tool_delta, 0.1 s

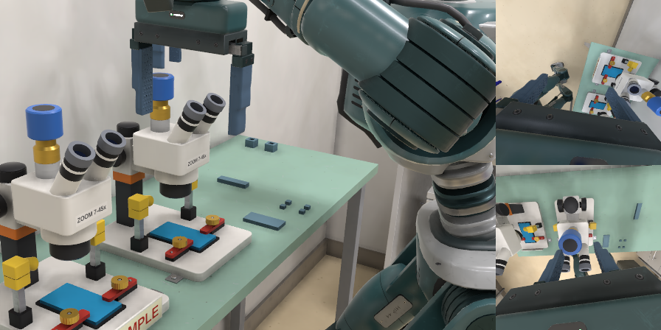R -130 214 1093, 0 100 0, 32 0 95, 57. L -56 189 668, -1 100 1, -87 -1 48, 110. Base. Camera 541, 2 35 94, 100 -4 0

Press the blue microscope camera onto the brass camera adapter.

R483549494500500500500 L500500500 B500500500
